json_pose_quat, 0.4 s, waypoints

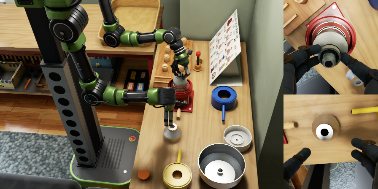R 473 -187 913, 0 0 -100, 0 -100 0, 71, tips 0 -45 145, 12 44 146, -12 44 146. L 505 82 950, -4 0 -100, 77 -64 -3, 32, tips 0 24 145, 12 -24 146, -12 -25 147. Base. Camera 614 -1252 2190, -17 68 -72, 98 16 -9
{"right": {"position": [0.473, -0.187, 0.913], "rotation": [0.002, -1.000, -0.001, 0.000], "gripper": 0.071, "thumb": [0.000, -0.045, 0.145], "index": [0.012, 0.044, 0.146], "middle": [-0.012, 0.044, 0.146]}, "left": {"position": [0.505, 0.082, 0.950], "rotation": [0.006, -0.906, -0.423, 0.016], "gripper": 0.032, "thumb": [0.000, 0.024, 0.145], "index": [0.012, -0.024, 0.146], "middle": [-0.012, -0.025, 0.147]}, "base": [0.000, 0.000, 0.000]}

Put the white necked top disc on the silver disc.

{"right": {"position": [0.474, -0.185, 0.909], "rotation": [0.002, -1.000, -0.012, 0.000], "gripper": 0.072}, "left": {"position": [0.505, 0.082, 0.945], "rotation": [0.006, -0.906, -0.423, 0.015], "gripper": 0.017, "thumb": [0.000, 0.019, 0.144], "index": [0.012, -0.021, 0.145], "middle": [-0.012, -0.021, 0.145]}}
